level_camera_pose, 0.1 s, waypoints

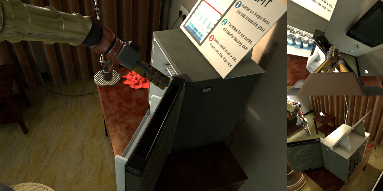R 86 473 563, 81 58 -6, 31 -51 -80, 0. Base. Camera 1780, 3 69 72, 100 -5 0
R522618391581558494531449420000 B500500500

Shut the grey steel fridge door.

R529617371574567497521472406000
